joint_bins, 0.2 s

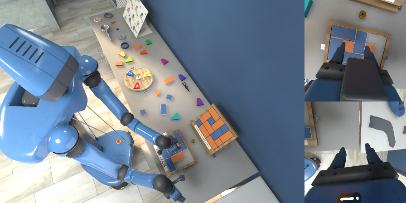R joints 17 34 105 0 -109 120, 635 -388 1008, 47 -15 -87, 57 -70 43, 59. L joints -36 39 74 -27 -98 59, 634 -65 907, 44 24 -86, 49 -87 1, 59. Torso joints 607. Base. Camera 514 -481 2178, -4 51 -86, 100 5 -2

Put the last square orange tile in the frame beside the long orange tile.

128 128 128 128 128 128 161 138 108 164 127 116 115 161 128 128 128 128
